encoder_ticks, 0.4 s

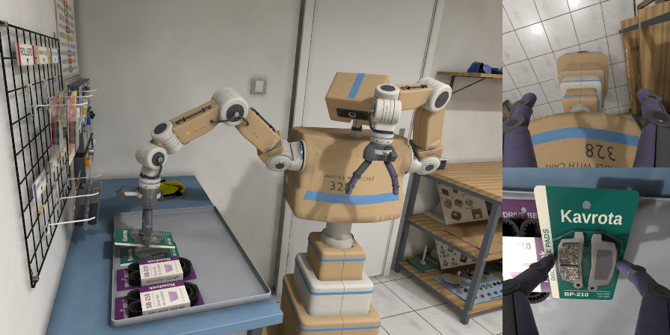R joints 150 36 114 82 25 45 -62, 241 -708 77, 2 -8 -100, -98 -22 0, 81, tips 0 -50 146, 0 48 147. L joints 160 -16 -111 81 -50 68 -69, 281 -42 238, 0 0 -100, 0 -100 0, 126, tips 0 75 146, 0 -74 147. Torso joints 384. Base. Camera 1189 -556 566, -95 15 -28, 13 99 7
3750,2452,3349,2987,2335,2558,1343,81,0,-50,146,0,48,147,3866,1863,786,2968,1480,2824,1265,126,0,75,146,0,-74,147,384,0,0,2048

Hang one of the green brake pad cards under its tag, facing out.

3718,2274,3343,3226,2244,2193,1338,66,0,-37,146,0,29,146,3866,1862,787,2967,1480,2824,1266,126,0,75,146,0,-74,147,384,0,0,2048
